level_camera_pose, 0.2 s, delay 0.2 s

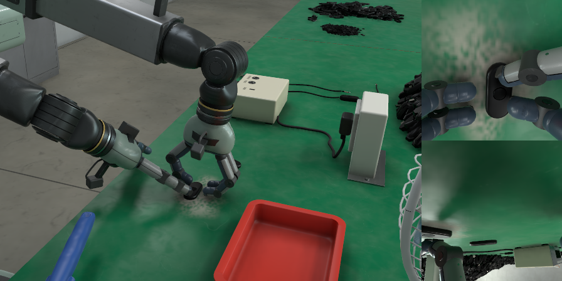R -74 455 790, 61 63 48, -61 -3 80, 126, tips 0 -77 144, 12 74 147, -12 74 147. L -5 467 750, -15 99 5, -93 -16 32, 25, tips 0 22 129, 12 -21 130, -12 -21 130. Camera 475, 2 44 90, 100 -4 0
R481614447561563548439497580126t500500500i500500500m500500500 L499617438485599505407484532025t500500500i500500500m500500500

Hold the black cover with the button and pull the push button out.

R481617448557564552440488579119t500511504 L499618438485599505407484532026t500499499
